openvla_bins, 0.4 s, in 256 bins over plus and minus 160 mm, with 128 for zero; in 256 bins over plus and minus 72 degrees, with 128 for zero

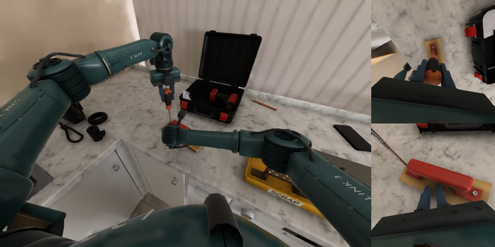R -34 56 647, 5 8 100, 100 7 -5, 15. L -79 -113 589, 1 74 67, 91 -29 30, 32. Base. Head 11 43. Camera 515, 0 -73 -68

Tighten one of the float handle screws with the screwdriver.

128 128 128 128 128 128 33 128 127 129 127 61 66 0 128 128 128 128 128
